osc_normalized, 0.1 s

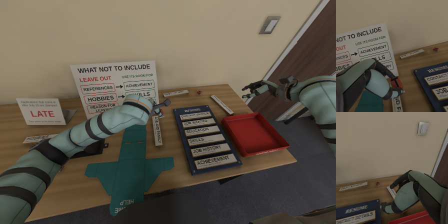R 468 -432 1038, 40 59 -71, 82 -57 -1, 27, tips 13 12 104, 13 66 106, 5 37 62. L 483 -56 967, 10 -51 -86, -97 -23 3, 14, tips 13 -19 104, 13 -54 105, 5 -37 54. Base. Camera 153 -19 1343, 64 -15 -75, -19 -98 3

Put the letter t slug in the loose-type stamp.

[0.000, 0.000, 0.000, 0.000, 0.000, 0.000, 0.33, 0.000, 0.000, 0.000, 0.000, 0.000, 0.000, 0.000, 0.000, 0.000, -0.013, 0.011, 0.006, -0.002, 0.011, -0.017, 0.99, 0.000, 0.000, 0.000, 0.000, 0.000, 0.000, 0.000, 0.000, 0.000, 0.000, 0.000, 0.000]
